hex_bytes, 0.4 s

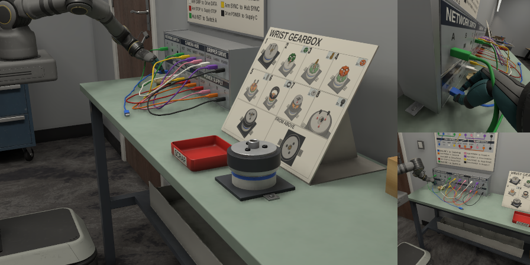R -158 384 2069, 56 81 19, 39 -5 -92, 3, tips 15 28 104, 13 49 105, 5 38 53. Base. Camera 1224, -1 30 96, 100 4 0

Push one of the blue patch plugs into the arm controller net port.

85480282F8047F67F1FFF800800800800800800800800800800800800
